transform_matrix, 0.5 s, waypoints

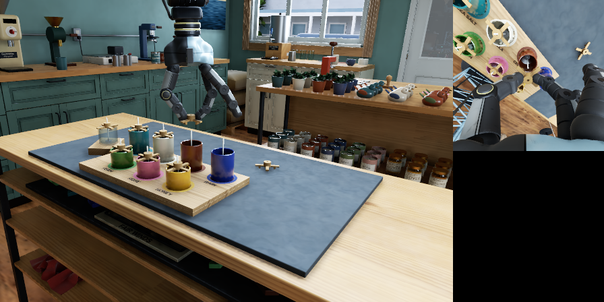R 620 -93 181, 2 -3 -100, 70 -72 4, 16, tips 0 -22 176, 30 109 169, 0 18 178, -30 108 169. Camera -6 -642 365, 77 54 -32, 58 -81 3
matrix: 0.716 0.698 0.021 0.620 0.698 -0.716 -0.029 -0.093 -0.005 0.036 -0.999 0.181; gripper: 0.016; thumb: 0.000 -0.022 0.176; index: 0.030 0.109 0.169; middle: 0.000 0.018 0.178; ring: -0.030 0.108 0.169

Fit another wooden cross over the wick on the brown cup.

matrix: 0.704 0.710 0.022 0.626 0.710 -0.703 -0.029 -0.089 -0.005 0.036 -0.999 0.157; gripper: 0.001; thumb: 0.000 -0.019 0.175; middle: 0.000 0.013 0.176; ring: -0.030 0.109 0.168
